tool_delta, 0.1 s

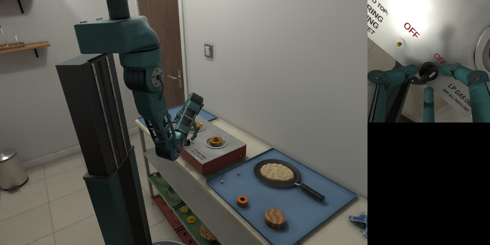R -30 669 1109, 0 100 0, 73 0 -68, 42, tips 0 -29 153, 25 15 152, -25 14 152. Base. Camera 789, -3 46 89, 100 7 0

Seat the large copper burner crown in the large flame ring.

R501511477503512493514t500492500i508504500m492504500 B500500500
